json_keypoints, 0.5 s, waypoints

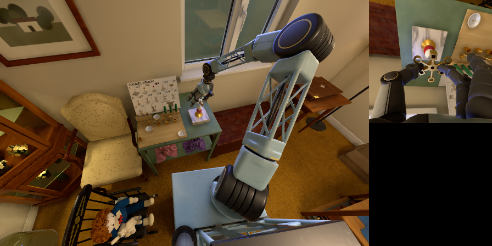R 739 -36 1007, 5 10 -99, -23 97 9, 33, tips 0 -30 176, 30 95 176, 0 27 178, -30 95 177. Base. Head -7 54. Camera 12 194 1740, 58 -7 -81, -13 -99 0
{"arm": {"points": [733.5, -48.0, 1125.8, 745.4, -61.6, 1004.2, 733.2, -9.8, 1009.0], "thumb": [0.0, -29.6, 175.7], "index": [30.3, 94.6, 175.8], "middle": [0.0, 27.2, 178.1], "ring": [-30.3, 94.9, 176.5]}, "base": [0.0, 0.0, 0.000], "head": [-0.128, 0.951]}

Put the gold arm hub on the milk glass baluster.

{"arm": {"points": [732.8, -46.9, 1115.7, 743.7, -54.0, 995.0, 735.2, -17.5, 997.9], "thumb": [0.0, -21.7, 173.7], "index": [30.3, 94.4, 175.8], "middle": [0.0, 17.0, 175.1], "ring": [-30.3, 94.8, 176.6]}}
